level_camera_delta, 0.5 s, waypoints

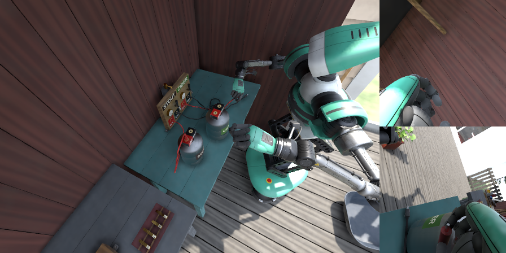R 197 929 864, -37 92 -11, 9 -8 -99, 3, tips 18 34 105, 19 59 108, 7 45 62, -10 43 55, -22 42 50. L 86 558 341, -78 57 27, 53 82 -20, 14, tips 17 -27 106, 17 -68 107, 7 -44 74, -10 -40 66, -22 -39 59. Base. Camera 1898, -9 81 58, 99 11 0

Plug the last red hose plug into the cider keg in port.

R569624548510509433497t502522486i504477483m500500500r500500500l500500500 L500500500500500500499t500501500i500500500m500500500r500500500l501500499 B500500500
